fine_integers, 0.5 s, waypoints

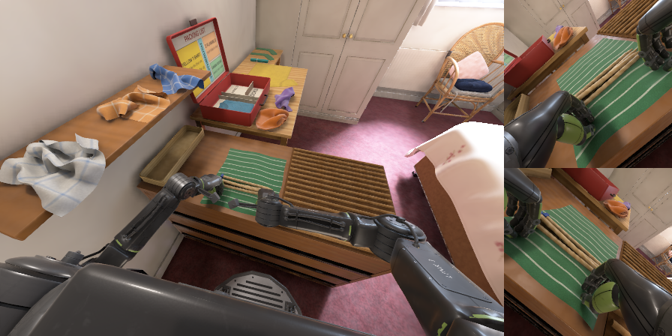R 404 45 705, 1 6 -100, 100 5 1, 4, tips 15 38 124, 21 57 125, 4 57 125, -12 57 122, -28 59 109. L 425 232 704, 0 -5 -100, -97 23 -2, 2, tips 15 -40 124, 21 -58 125, 4 -56 125, -13 -57 122, -28 -59 109. Base. Head 12 50. Camera 96 17 1315, 63 13 -77, 21 -98 0
40443,4543,70461,-21421,-22509,-740,352,1514,3830,12382,2096,5702,12499,395,5661,12479,-1226,5669,12173,-2775,5855,10913,42489,23184,70430,19278,-24418,670,226,1468,-3955,12364,2069,-5792,12499,380,-5569,12461,-1254,-5653,12174,-2768,-5880,10921,0,0,0,2083,8722

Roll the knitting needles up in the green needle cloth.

37649,4750,70158,-21399,-22500,-679,33,1623,4849,12058,2097,5185,12305,401,5407,12389,-1226,5269,12173,-2767,5381,10912,39737,23468,70046,19239,-24375,581,685,1568,-3555,12464,2067,-5660,12507,482,-5774,12563,-1252,-5661,12172,-2714,-5881,10923,-23,5,3,2061,8725
